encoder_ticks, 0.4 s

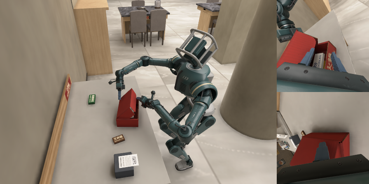R joints 87 32 -88 69 -64 61 41, 602 -85 899, 14 62 -77, -15 -76 -63, 0. L joints 66 45 -79 120 63 -30 134, 441 -16 903, 34 -82 -45, -66 13 -74, 55. Torso joints 304. Base. Camera 658 1036 1810, -15 -78 -61, -98 19 -1
3034,2415,1048,2836,1315,2739,2512,0,2796,2565,1154,3417,2767,1701,3576,55,304,0,0,2048

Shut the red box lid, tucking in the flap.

3103,2440,1034,2970,1285,2740,2660,0,2797,2565,1154,3416,2769,1700,3577,55,304,0,0,2048
